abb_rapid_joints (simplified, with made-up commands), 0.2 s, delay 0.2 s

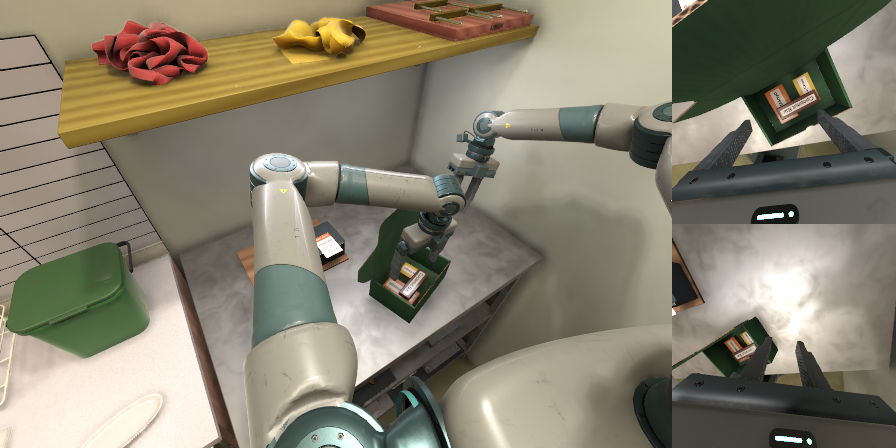R joints 101 31 -121 71 -56 73 -151, 693 -236 179, -17 20 -97, -2 -98 -20, 44. L joints 90 9 -101 106 83 -84 117, 518 -44 152, 8 6 -99, 34 -94 -3, 122. Torso joints 843. Base. Camera 50 233 809, 71 -10 -70, -15 -99 -1
T_ROB_R: MoveAbsJ [101.3,31.3,-120.6,70.9,-56.4,72.5,-151.1], v10, fine, tool0;
T_ROB_R: g_MoveTo 44.4;
T_ROB_L: MoveAbsJ [90.3,9.0,-100.7,105.7,82.8,-83.5,117.3], v10, fine, tool0;
T_ROB_L: g_MoveTo 122.0;
Set_torso [842.8];
Set_base [0.0,0.0,0.0];

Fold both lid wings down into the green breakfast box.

T_ROB_R: MoveAbsJ [101.6,31.4,-120.6,70.9,-56.2,72.7,-151.1], v10, fine, tool0;
T_ROB_L: MoveAbsJ [96.1,16.9,-99.3,120.8,88.7,-84.7,74.8], v400, fine, tool0;
T_ROB_L: g_MoveTo 116.0;
Set_torso [839.1];
Set_base [0.1,0.0,0.0];
